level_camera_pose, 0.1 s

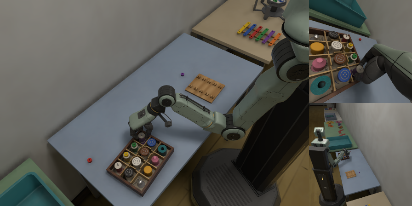R -96 964 604, 0 100 0, -99 0 -15, 14, tips 19 33 149, 20 77 150, 8 54 75, -13 51 68. Base. Camera 1025, -3 77 64, 100 4 0
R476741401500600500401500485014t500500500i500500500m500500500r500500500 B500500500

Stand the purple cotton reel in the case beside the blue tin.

R476743401500600500401500485000t502510498i501490498r500500501
